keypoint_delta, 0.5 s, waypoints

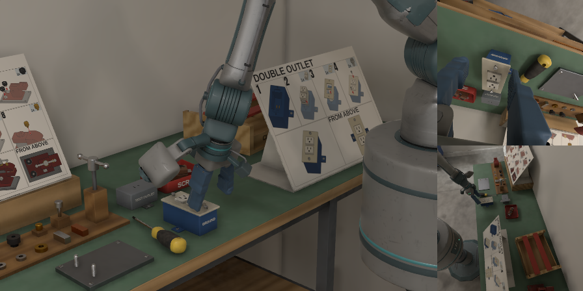R -53 613 1361, -27 93 26, -69 0 -72, 72. Base. Camera 1555, 0 34 94, 100 1 0

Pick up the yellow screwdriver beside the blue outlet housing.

R451507421500494497508494543 B500500500
